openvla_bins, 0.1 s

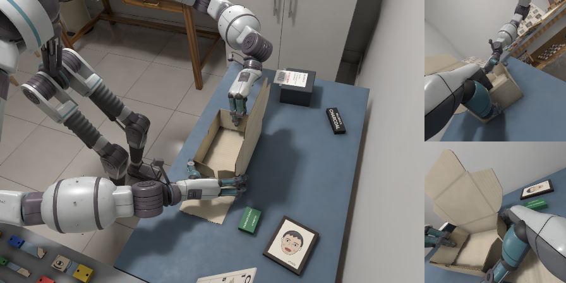R 18 89 1020, 37 -36 86, 92 29 -27, 119, tips 22 -30 142, 30 147 143, 6 147 143. L 95 -79 1131, 4 90 44, 42 -42 81, 10, tips 22 -38 153, 23 -80 155, 9 -56 88. Base. Camera 881, -8 -63 -78

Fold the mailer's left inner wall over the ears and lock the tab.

128 128 128 128 128 128 255 128 128 128 128 128 128 128 128 128 128 128 128 128 128 128 20 128 128 128 128 128 128 128 129 128 128 128 128
